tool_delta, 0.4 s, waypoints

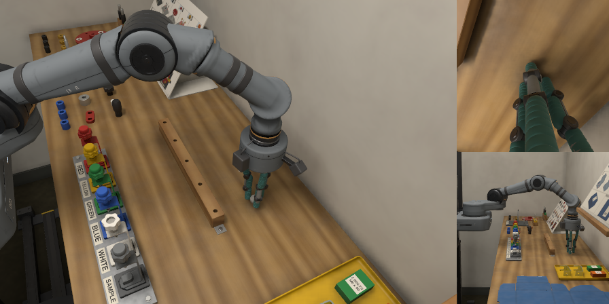R 94 651 528, 0 100 0, -14 0 99, 21. Base. Camera 672, 3 69 73, 100 -4 0

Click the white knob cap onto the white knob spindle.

R532488434500500467479 B500500500
